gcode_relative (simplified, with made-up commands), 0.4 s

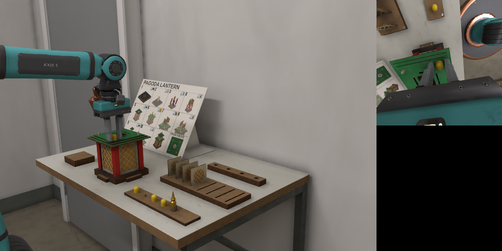R 420 54 157, 0 0 -100, -98 -22 0, 27. Camera 22 -1142 502, 48 84 -25, 87 -50 -2

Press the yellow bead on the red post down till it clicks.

G91 G1 X-0.8 Y0.5 Z21.1
